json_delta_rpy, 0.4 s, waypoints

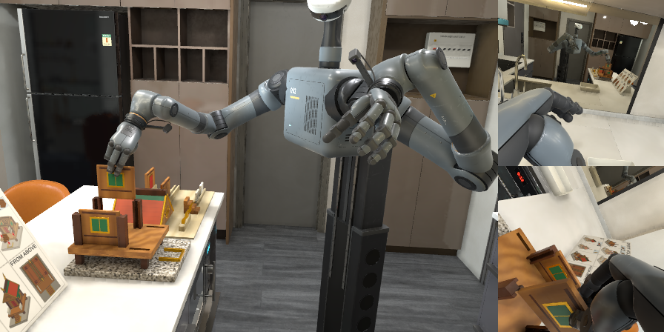R 671 -106 1167, 39 -17 -90, 39 92 -1, 2, tips 17 36 123, 24 54 125, 6 54 124, -14 43 56. L 330 492 1362, 75 -3 -66, -15 -98 -13, 96, tips 17 13 122, 29 -106 123, 6 -107 125, -18 -107 121. Base. Camera 733 1045 1493, -37 -89 -27, -93 37 3

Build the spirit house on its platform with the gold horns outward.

{"right": {"position": {"x": 0.3, "y": 0.0, "z": -35.4}, "grip": 0.00, "thumb": {"thumb_x": 5.7, "thumb_y": 33.1, "thumb_z": -16.1}, "index": {"index_x": -2.0, "index_y": -19.4, "index_z": -9.1}, "middle": {"middle_x": 0.0, "middle_y": -16.1, "middle_z": -9.2}, "ring": {"ring_x": 0.1, "ring_y": 0.0, "ring_z": -0.1}}, "left": {"position": {"x": -0.2, "y": 0.0, "z": 0.0}}}
